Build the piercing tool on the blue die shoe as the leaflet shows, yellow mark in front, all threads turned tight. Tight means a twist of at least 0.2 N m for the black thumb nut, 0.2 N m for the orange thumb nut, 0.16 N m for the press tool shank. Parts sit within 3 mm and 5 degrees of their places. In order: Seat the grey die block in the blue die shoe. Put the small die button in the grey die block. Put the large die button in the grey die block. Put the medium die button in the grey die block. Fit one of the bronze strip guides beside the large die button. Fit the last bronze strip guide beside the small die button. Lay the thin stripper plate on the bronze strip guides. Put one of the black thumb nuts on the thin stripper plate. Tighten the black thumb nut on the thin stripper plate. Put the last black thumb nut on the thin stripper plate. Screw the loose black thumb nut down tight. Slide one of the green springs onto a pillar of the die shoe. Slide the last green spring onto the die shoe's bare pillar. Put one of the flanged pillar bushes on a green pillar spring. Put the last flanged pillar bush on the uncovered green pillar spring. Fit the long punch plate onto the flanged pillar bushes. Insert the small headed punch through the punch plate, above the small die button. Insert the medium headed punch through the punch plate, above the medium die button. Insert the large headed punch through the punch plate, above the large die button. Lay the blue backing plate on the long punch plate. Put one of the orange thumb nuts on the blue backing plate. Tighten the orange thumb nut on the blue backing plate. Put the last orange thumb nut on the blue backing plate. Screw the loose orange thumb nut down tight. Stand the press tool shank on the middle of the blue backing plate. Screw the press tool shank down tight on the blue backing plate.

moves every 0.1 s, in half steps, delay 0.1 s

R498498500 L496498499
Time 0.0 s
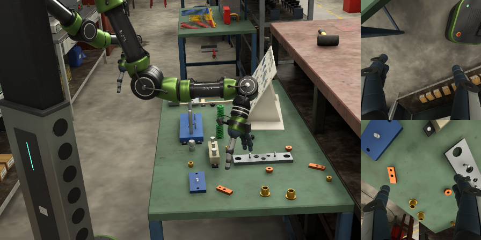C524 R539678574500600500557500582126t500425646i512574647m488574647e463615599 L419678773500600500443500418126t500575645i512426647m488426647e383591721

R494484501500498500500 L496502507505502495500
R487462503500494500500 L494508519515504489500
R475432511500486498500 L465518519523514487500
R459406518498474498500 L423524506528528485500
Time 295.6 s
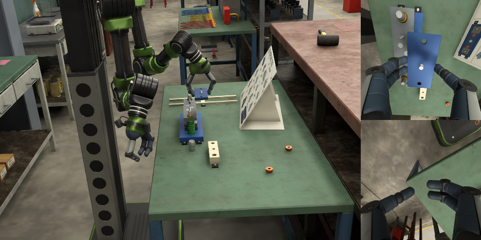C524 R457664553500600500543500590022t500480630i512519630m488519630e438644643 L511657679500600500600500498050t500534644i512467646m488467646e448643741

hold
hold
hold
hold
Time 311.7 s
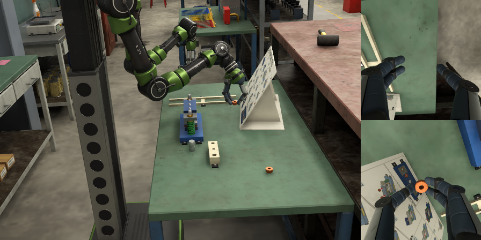C524 R549676693500600499412501548016t500482644i512516646m488515646e462640658 L505666813500600500518500598065t500542645i512460646m488460646e436644751

hold
hold
B499497500
B494489500
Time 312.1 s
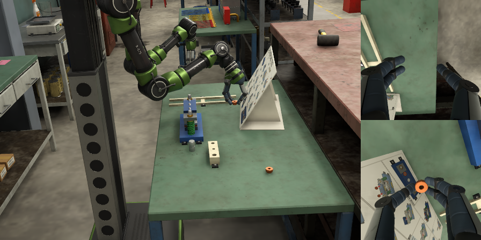C524 R550676694500600500411500546016t500482644i512516646m488515646e462640658 L505666813500600500518500598065t500542645i512460646m488460646e435644751

B488477501
B482465501
B477456501
B474450501
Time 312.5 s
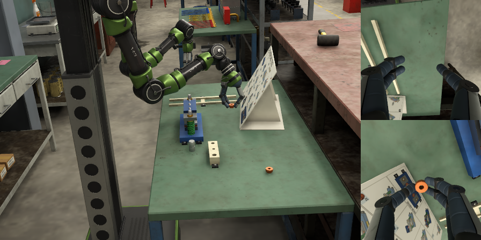C524 R545676686500600499411500546016t500482644i512516646m488515646e457640648 L500667805500600500518501598065t500542645i512460646m488460646e430644741

B473447501
B473447501
B474450501
B477455501
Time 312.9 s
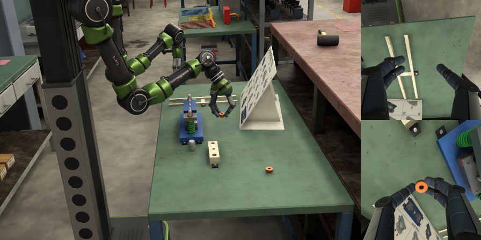C524 R531676659500600500411500546016t500482644i512516646m488515646e446640626 L485666778500600500518500598065t500542645i512460646m488460646e418644719

B481463500
B486474500
B492485500
L502504508498500500500
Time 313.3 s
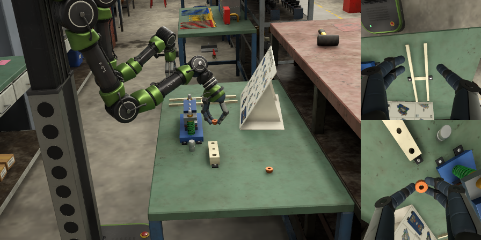C524 R524676645500600500411500546016t500482644i512516646m488515646e437640610 L478665764500600501518499598065t500542645i512460646m488460646e410644702

Rt500510497i500490496
hold
R498498500
L494496494
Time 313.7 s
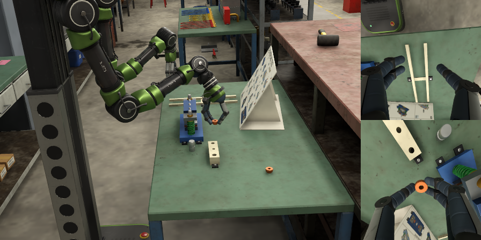C524 R524676646500600500411500546016t500482645i512515646m488514646e437640608 L478667764500600499518501598065t500542645i512460646m488460646e409644701

hold
hold
hold
hold
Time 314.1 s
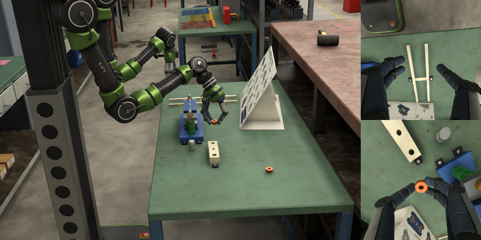C524 R523676645500600500411500546016t500482645i512515646m488514646e436640608 L478666763500600500518500598065t500542645i512460646m488460646e409644701

hold
hold
hold
R496482516500498500500
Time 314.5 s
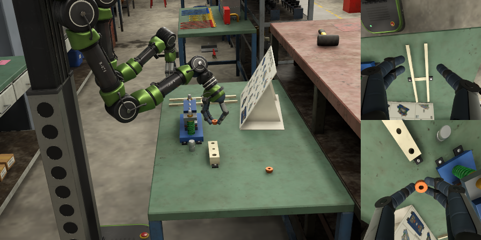C524 R524676645500600500411500546016t500482645i512515646m488514646e436640608 L478666764500600500518500598065t500542645i512460646m488460646e409644701

R492464538500496500500
R480442568500498502500
R464428588
R446422604502502504500
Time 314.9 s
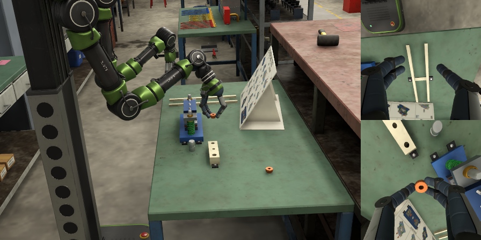C524 R522670652500600500411500545016t500482645i512515646m488514646e438639611 L478666763500600500518500598065t500542645i512460646m488460646e409644701

R428428610
R418444616502494504500
R414462620502484504500
R420490618502474504500
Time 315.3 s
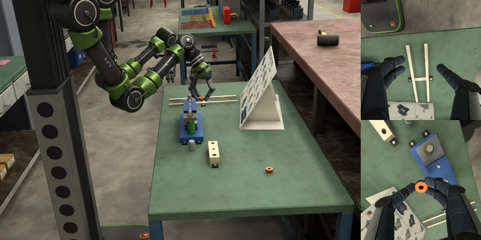C524 R510658672498600500410498544016t500482645i512515646m488514646e440636621 L478666764500600500518500598065t500542645i512460646m488460646e409644701

R428512610502468504500
R450532582502474502500
R468538550502482502500
R486530520
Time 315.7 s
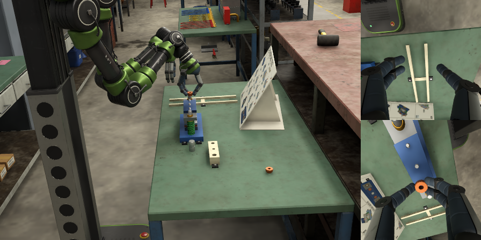C524 R499661690497600500404497529016t500482645i512515646m488514646e438634628 L478666764500600500518500598065t500542645i512460646m488460646e409644701

hold
R496504500
hold
hold
